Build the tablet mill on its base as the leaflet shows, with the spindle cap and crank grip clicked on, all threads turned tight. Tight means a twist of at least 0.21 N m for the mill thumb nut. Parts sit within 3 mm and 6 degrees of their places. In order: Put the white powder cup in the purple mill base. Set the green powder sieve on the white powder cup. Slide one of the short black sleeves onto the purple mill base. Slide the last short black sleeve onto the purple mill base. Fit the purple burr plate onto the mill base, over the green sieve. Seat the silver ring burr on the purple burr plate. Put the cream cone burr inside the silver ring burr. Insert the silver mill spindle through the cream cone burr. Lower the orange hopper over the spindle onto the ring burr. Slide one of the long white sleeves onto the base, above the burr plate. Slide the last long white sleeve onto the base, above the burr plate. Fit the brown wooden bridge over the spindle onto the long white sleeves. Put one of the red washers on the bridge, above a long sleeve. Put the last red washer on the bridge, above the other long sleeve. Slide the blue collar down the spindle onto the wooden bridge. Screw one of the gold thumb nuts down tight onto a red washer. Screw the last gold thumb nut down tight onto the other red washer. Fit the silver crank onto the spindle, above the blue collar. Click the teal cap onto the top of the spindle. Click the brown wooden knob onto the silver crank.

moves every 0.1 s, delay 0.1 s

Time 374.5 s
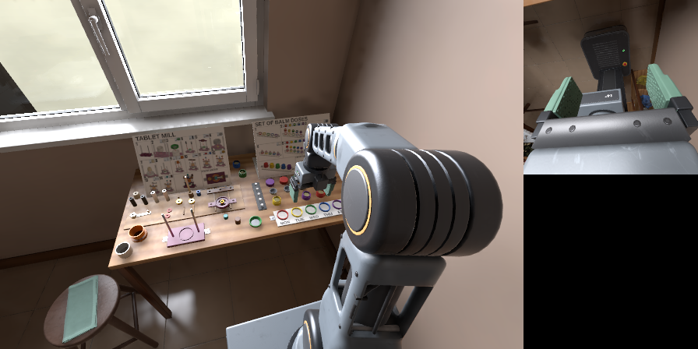C543 R539625361499600499596501527094e539540284 E486543

hold
B504500500
B515500500
B530500500
B543500500
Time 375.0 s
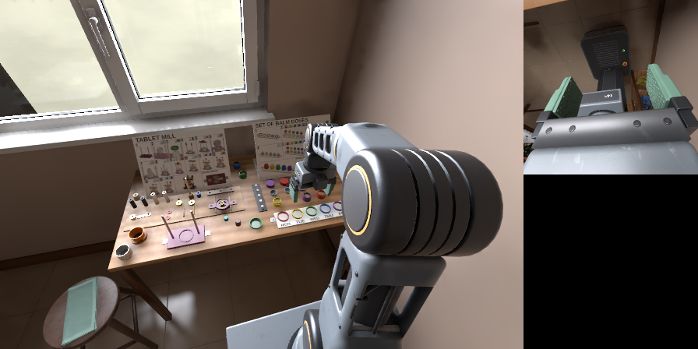C543 R539624361499600500596501527094e540540283 E486543

B553500500
B559500500
B561500500
B558500500
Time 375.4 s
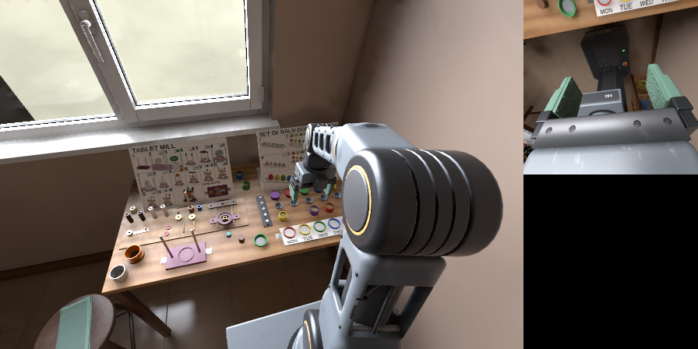C543 R539625361499600499596501527094e540540280 E486543

B551500500
B541500501
B528500501
B513500501
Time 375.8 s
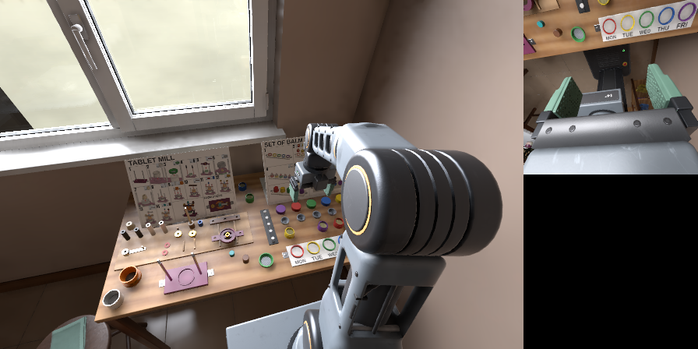C543 R539625361499600499596501527094e540540282 E486543

B503500504
B499500513
B499500524
B500500535
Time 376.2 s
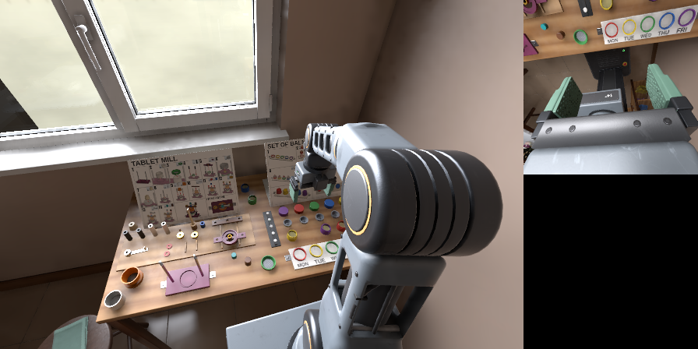C543 R539625361499600499596501527094e540540284 E486543

R499500500 B500500545
R499500500 B500500554
B500500561
B500500567
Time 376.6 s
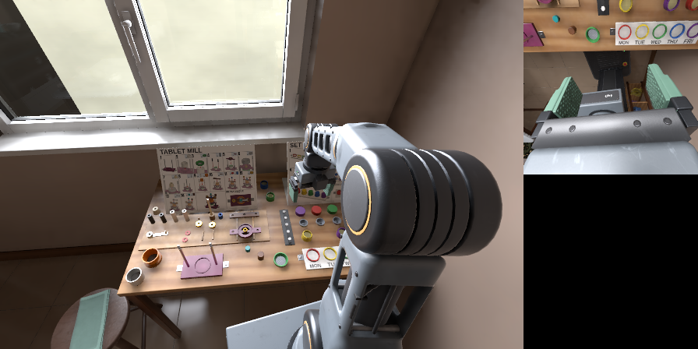C543 R538625361499600499596501527094e540540284 E486543

B499500572
R499500500 B500500577
B500500580
B500500582
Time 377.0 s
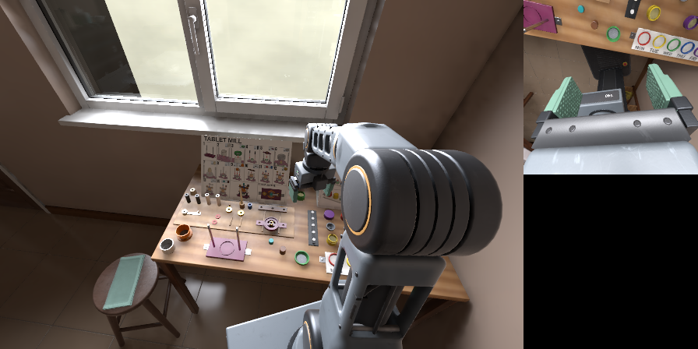C543 R538624361499600499596501527094e540540284 E486543

B500500583
B500500582
B500500579
B500500575
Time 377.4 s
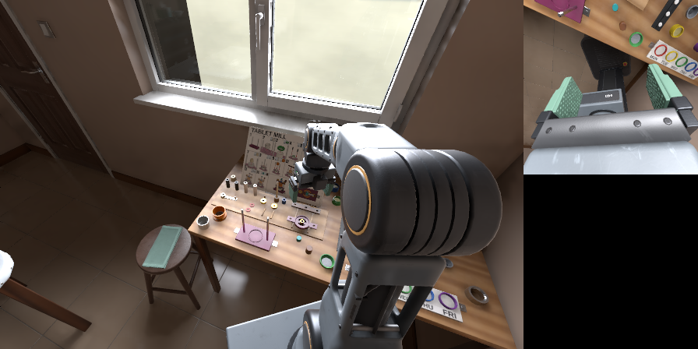C543 R538625361499600499596501527094e540540284 E486543

B500500570
B500500563
R501500500 B500500555
B500500546
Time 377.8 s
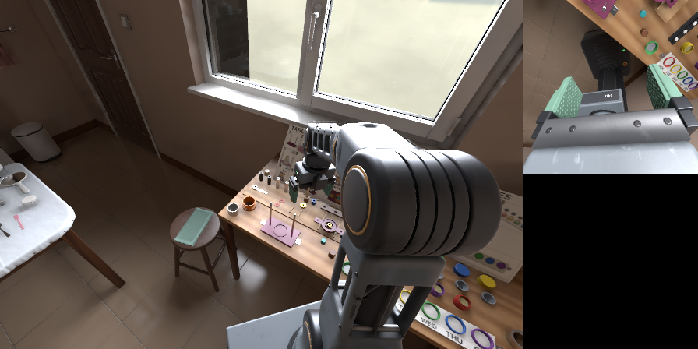C543 R538625361499600499596501527094e540540284 E486543

B500500537
B500500528
B500500518
R501500500 B501500508
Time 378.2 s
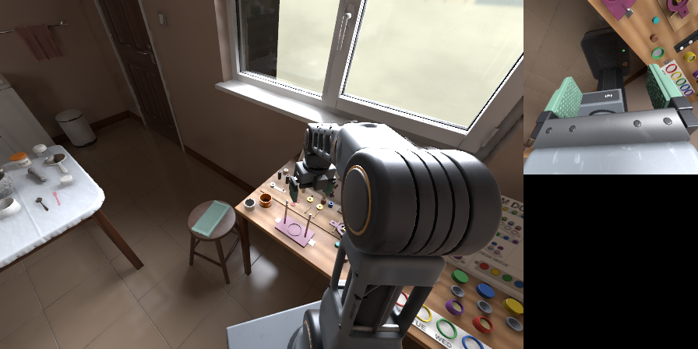C543 R538625361499600499596501527094e540540284 E486543

B505500508
B514500518
B524501533
B533502547
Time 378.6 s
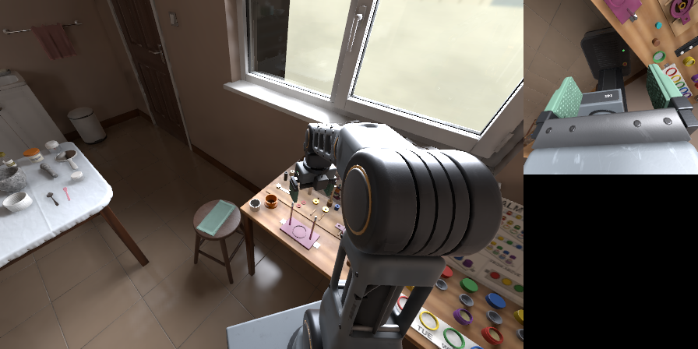C543 R539624361499600500596501527094e540540283 E486543

R499500501 B541502557
B548503565
B553503572
B555504576
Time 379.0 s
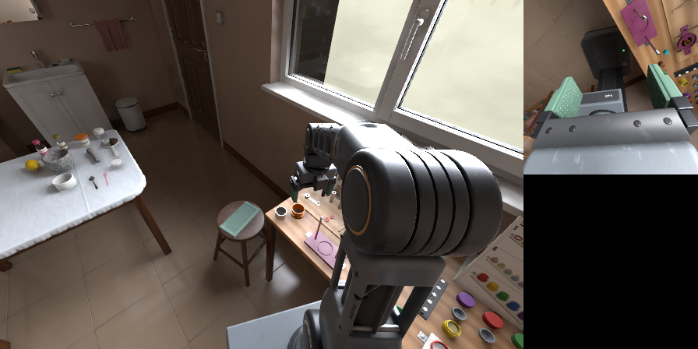C543 R538624361499600499596501527094e541540281 E486543

R499500500 B555504575
B554504574
B551503568
B545503561
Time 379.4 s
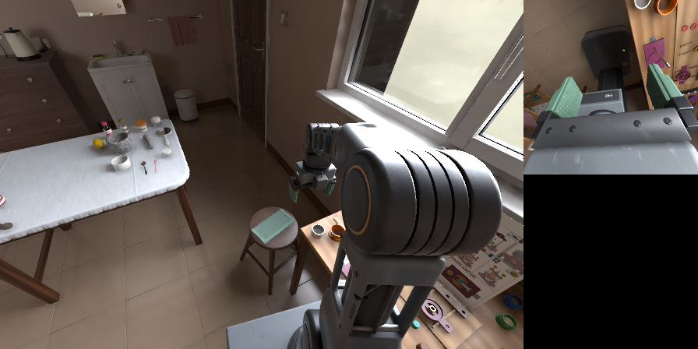C543 R538625361499600499596501527094e541540281 E486543

B538502552
B530502540
B521501526
R501500499 B510501512
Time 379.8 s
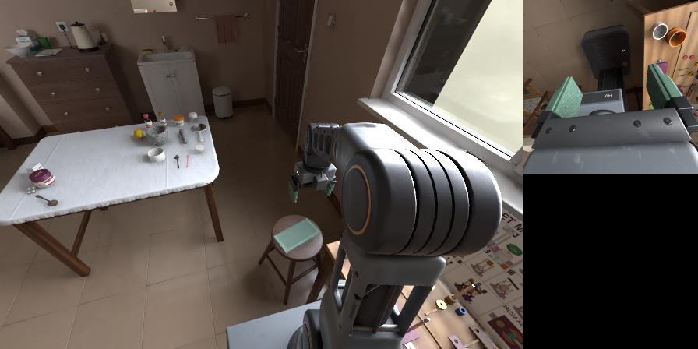C543 R538625361499600499596501527094e540540282 E486543

R502499498
hold
R500500500
hold
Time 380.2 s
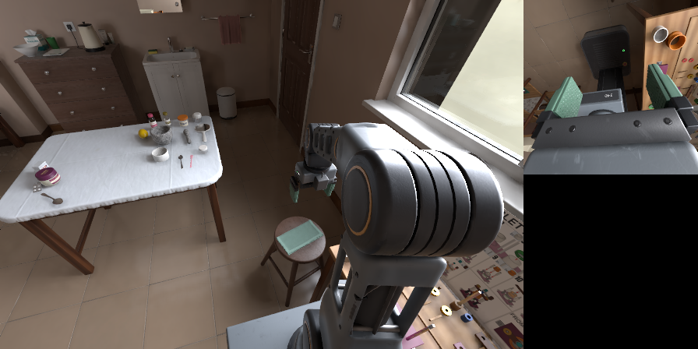C543 R539624361499600499596501527094e539540284 E486543

hold
hold
B500500500 E497501
E481503
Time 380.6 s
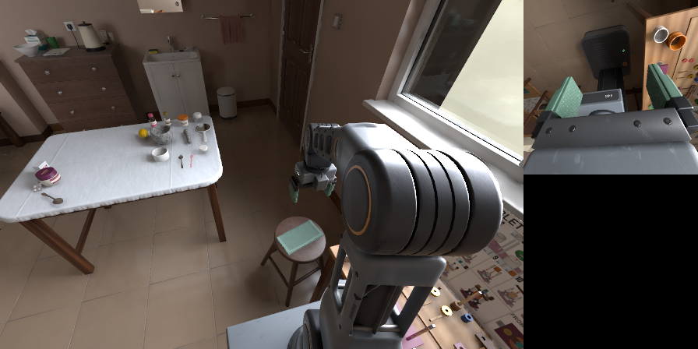C543 R539625361499600499596501527094e539540284 E486543

E454507
E420512
E389517
E365521
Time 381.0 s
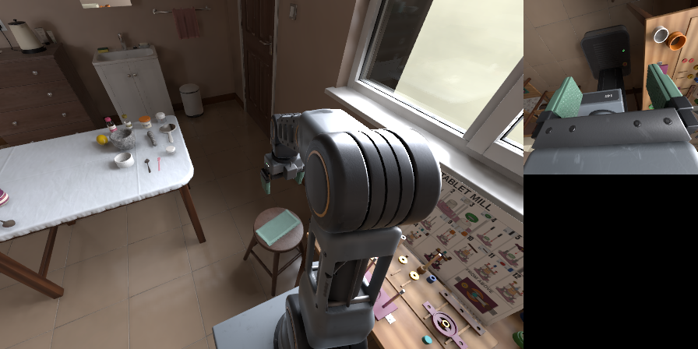C545 R510624365499600499589501546094e527540290 E474545

E350523
E346524
E353523
E370520
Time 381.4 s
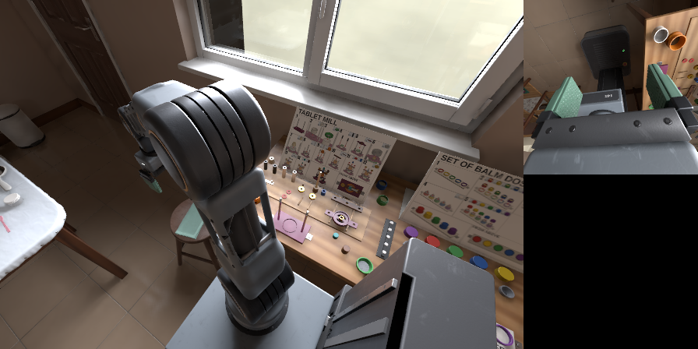C551 R430622342500600499545501590094e487537291 E438550

E396516
E430510
hold
hold
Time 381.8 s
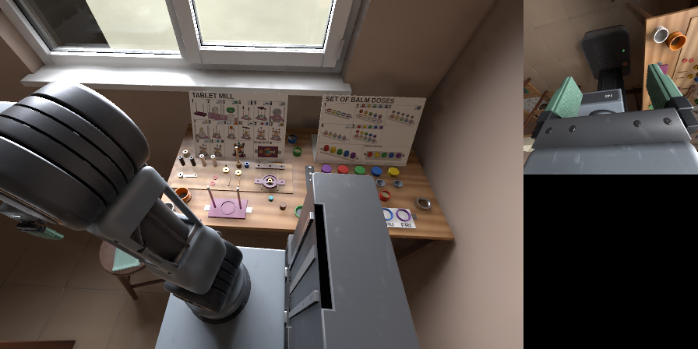C554 R391620303500600499505501600094e465536279 E414554

hold
hold
hold
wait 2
R503508507500498500474
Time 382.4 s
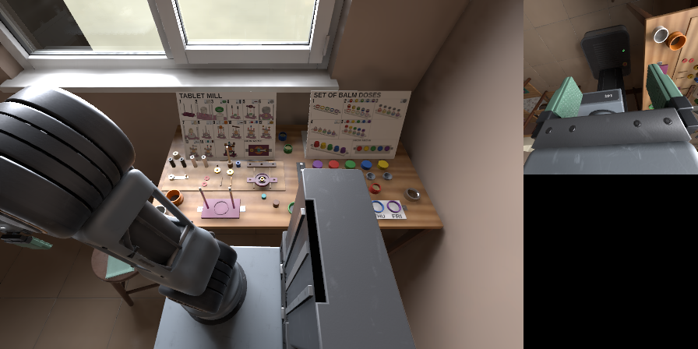C555 R388620296500600499500501600094e462536276 E411554

R507518516500496500500
R510528524500494500500
R512534529500492500500
R514537532500491500500
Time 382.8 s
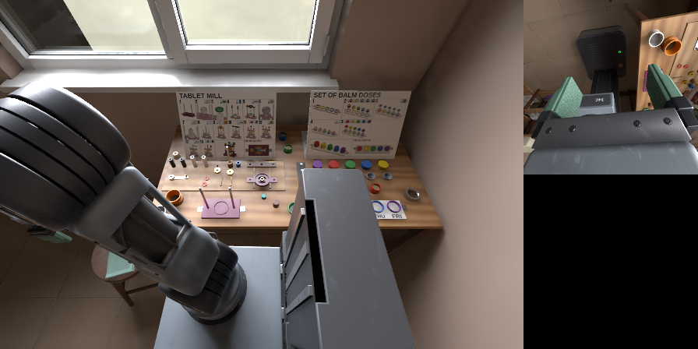C555 R390627302500600499495501600094e460537278 E411554

R514537533500491500500
R514537533501492500500
R514538533501492500500
R514538533501491500500
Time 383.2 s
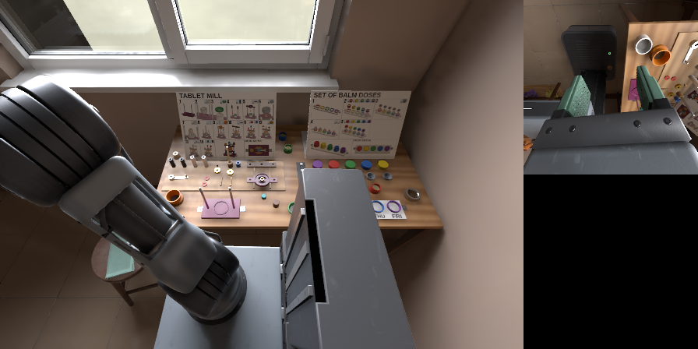C555 R396645318500600499481501598068e453540286 E411554

R514538532501491500500
R513538531501491500500
R513539530500492500500
R512542528500493500500
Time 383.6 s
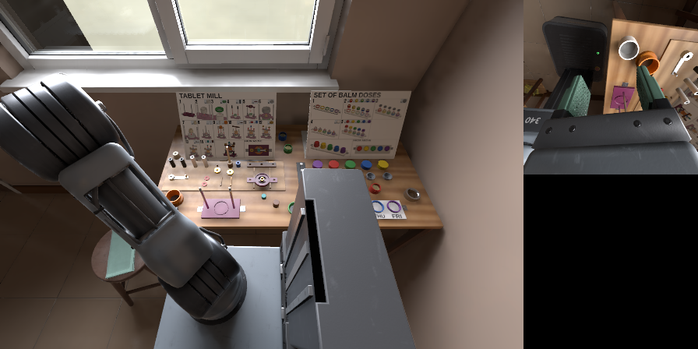C555 R401662332500600499468501595068e445546297 E411554

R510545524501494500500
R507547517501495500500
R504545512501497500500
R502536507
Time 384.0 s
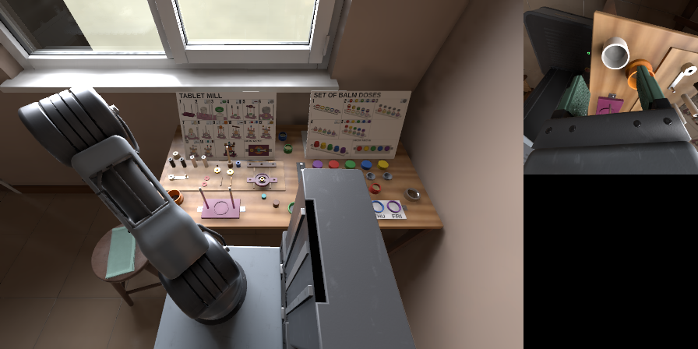C555 R405681341501600499460501592068e438557310 E411554

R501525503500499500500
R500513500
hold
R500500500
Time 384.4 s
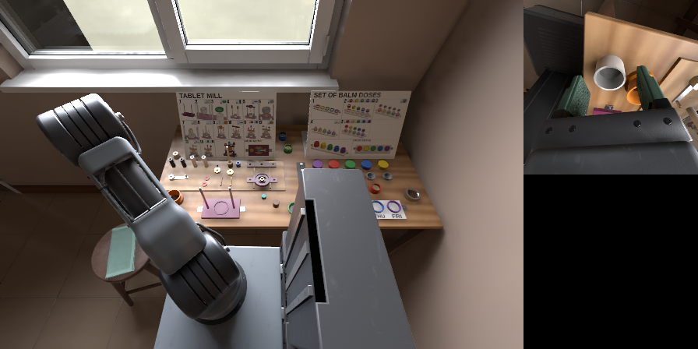C555 R405690342501600499459501591068e433565316 E411554

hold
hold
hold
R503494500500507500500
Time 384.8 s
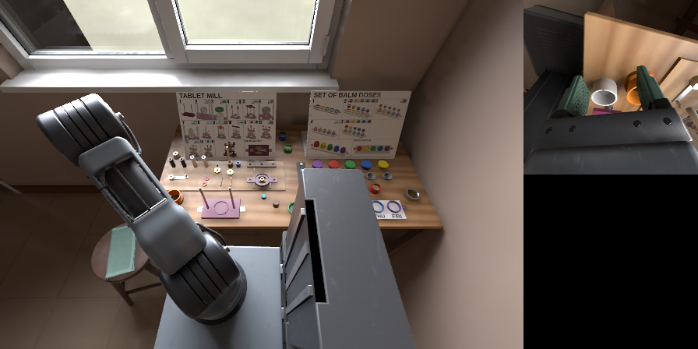C555 R405690342501600499459501591068e433565316 E411554

R506489500500514500500
R510489500500522500500
R512494500500528500500
R514498500500531500500
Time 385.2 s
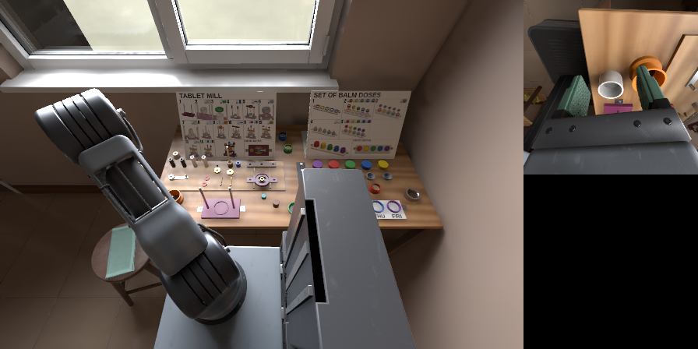C555 R408686342500600499483501598068e436562315 E411554

R514499500500532500500
R514499500500532500500
R514499501501532500500
R514501500501532500500
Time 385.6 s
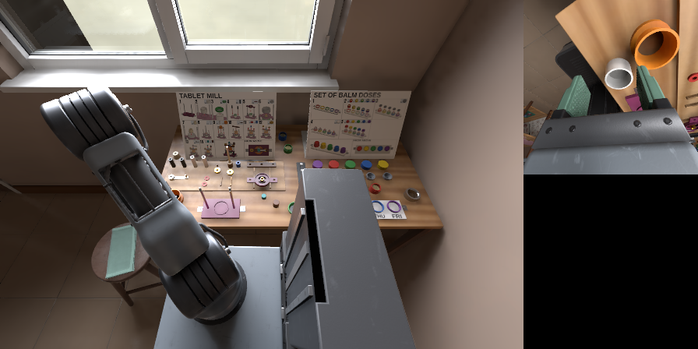C555 R414686342500600499530501595068e439560315 E411554

R513504500500530500500
R511508500500523500500
R507510500500516500500
R503507500500508500500
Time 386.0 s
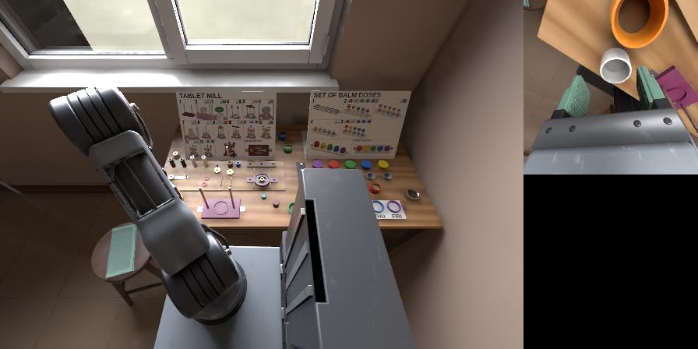C555 R419688343500600500564500577068e441560317 E411554

R501503500
hold
hold
R503507500
R505514500
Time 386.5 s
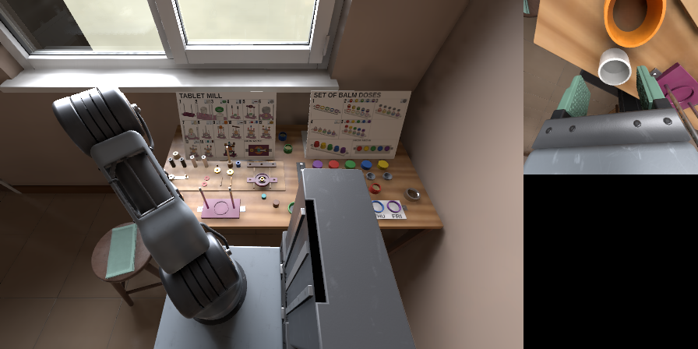C555 R420690343500600500567500574068e440561318 E411554

R505518500
R503518500
R501516500
R500513500
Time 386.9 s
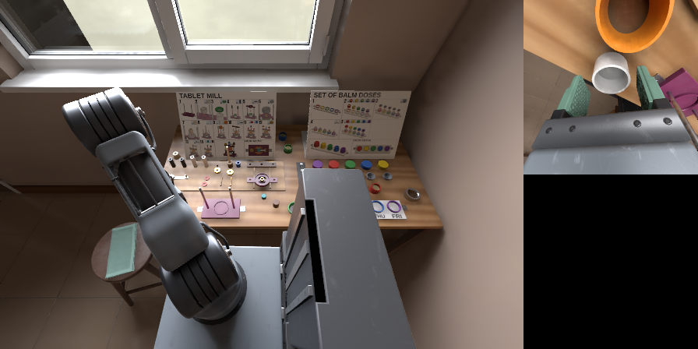C555 R422696343500600500567500574068e439566322 E411554

R500507500
hold
hold
R500500500500500500476
hold
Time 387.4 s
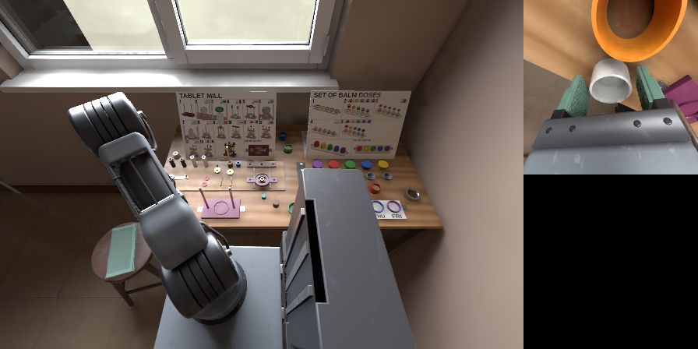C555 R422700343500600500567500574068e437569324 E411554

hold
hold
hold
hold
hold
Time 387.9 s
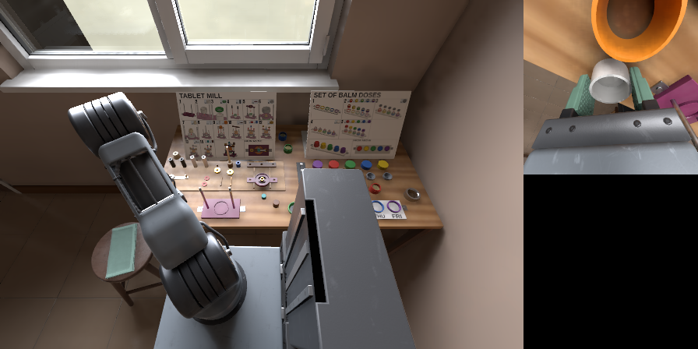C555 R422700343500600500567500574051e437569324 E411554

hold
hold
R500500500500500500490
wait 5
R500487500
R500473500
R500458500
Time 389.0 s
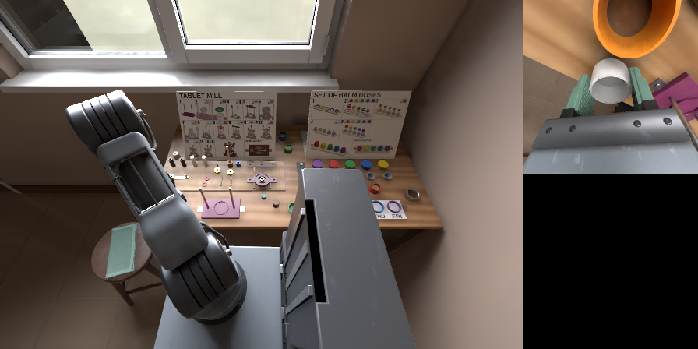C555 R422696343500600500567500574050e438567323 E411554

R501450500
R503446500
R507446501
R516449502500499500500
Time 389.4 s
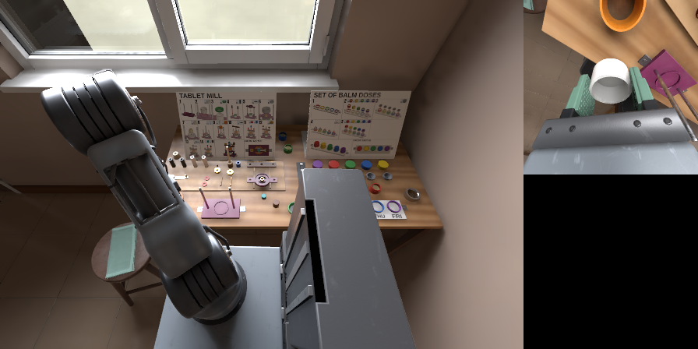C555 R423675343500600500567500574050e447553312 E411554

R526454504499498499500
R537462505499497499500
R544470507500496499500
R550477507500496500500
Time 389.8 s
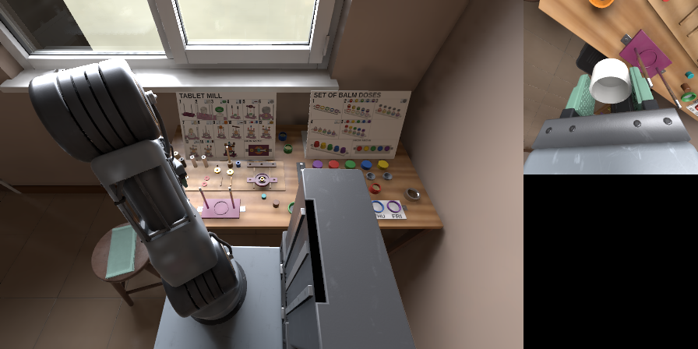C555 R435657345500600499564501577050e460542300 E411554

R552483508500496499500
R552490507500495499500
R548496507500495499500
R534505505
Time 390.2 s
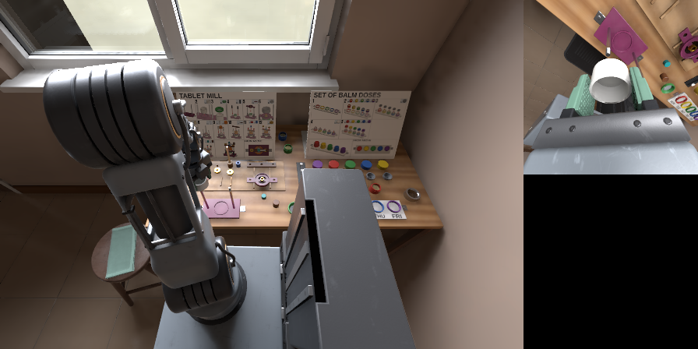C555 R453651348499600500559501580050e470538294 E411554

R519512503500499499500
R508511501
hold
hold
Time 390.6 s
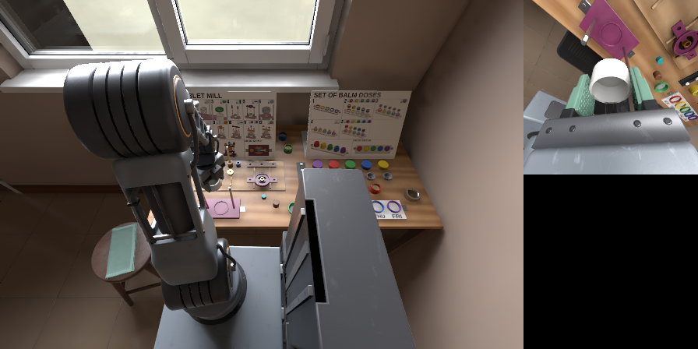C555 R463654350500600500557500582050e473539297 E411554

hold
R500511501500499500500
R500523502500498500500
R500536502
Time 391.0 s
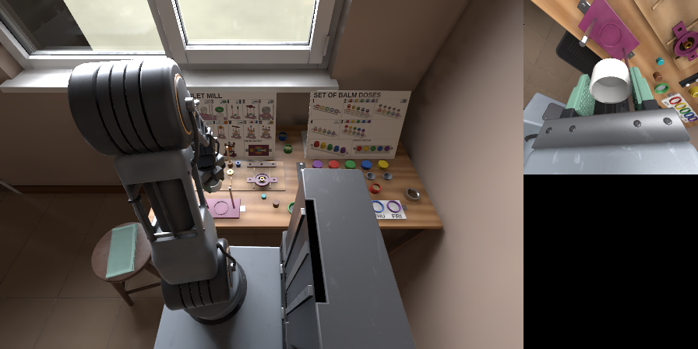C555 R463657350500600500557500582050e473539299 E411554

R500544501500499500500
R500548500
R500547500
R500544499
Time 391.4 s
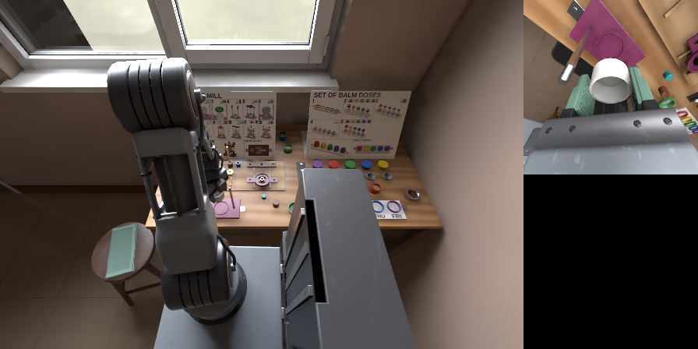C555 R463676350500600499556501583050e470547314 E411554

R500540499
R500532500
R500523500
R500511500
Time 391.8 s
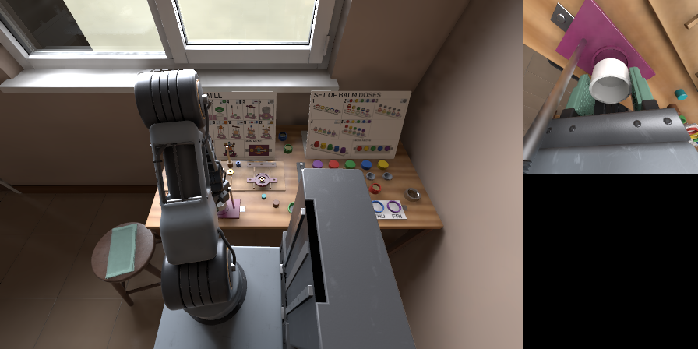C555 R463691350500600499556500583050e468559328 E411554

hold
hold
R500500500
R500503500
R500505500
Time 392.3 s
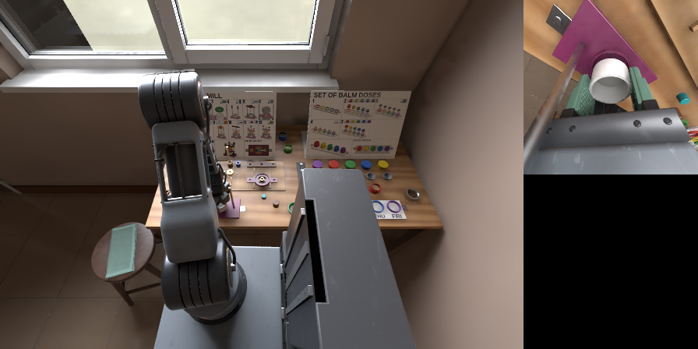C555 R463693350500600500556500583050e467561330 E411554

R500505500
R500505500
R500505500
R500505500
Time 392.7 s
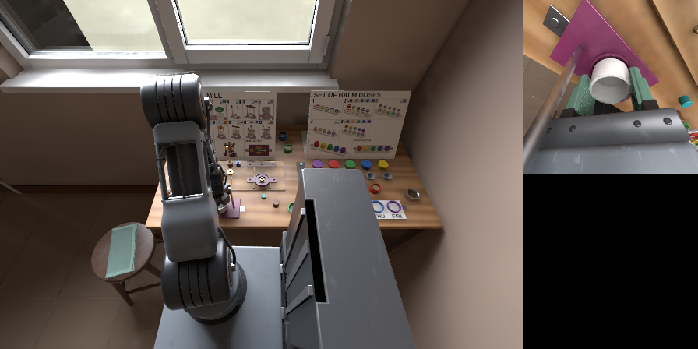C555 R463696350500600500556500583050e467563332 E411554

R500503500
hold
hold
R500501500500500500510
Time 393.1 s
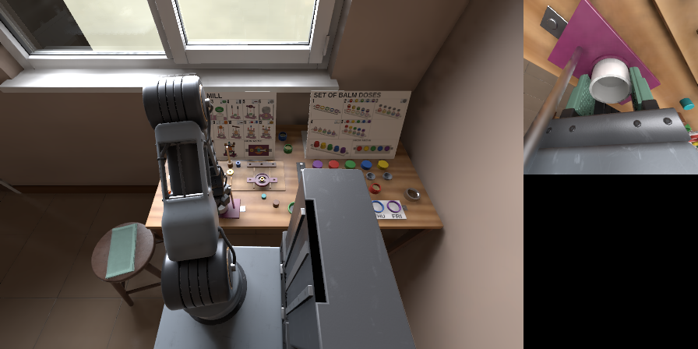C555 R463697350500600500556500583050e467564333 E411554

hold
hold
hold
hold
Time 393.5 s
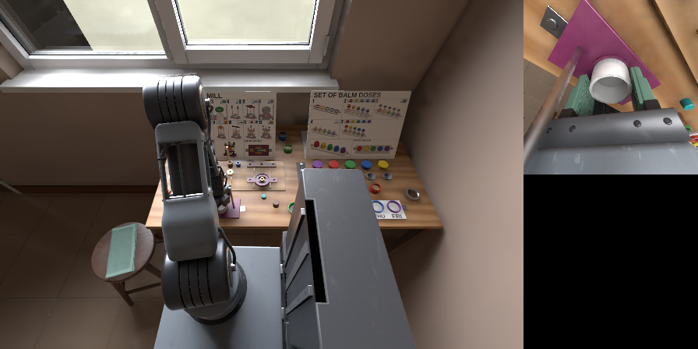C555 R463697350500600500556500583057e467564333 E411554

hold
R500493500500500500511
R500482500
R500469500
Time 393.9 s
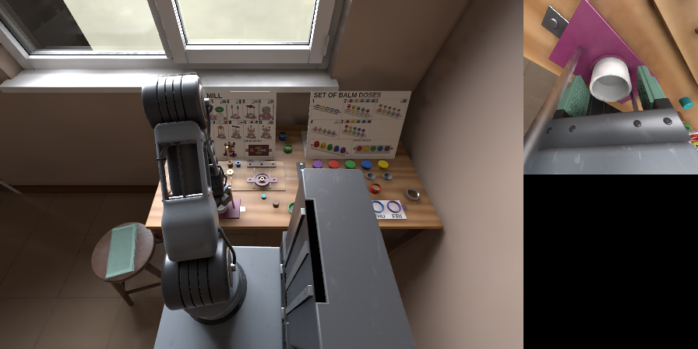C555 R463696350500600500556500583069e467564332 E411554

R500460499
R500454500
R500450499
R503448500
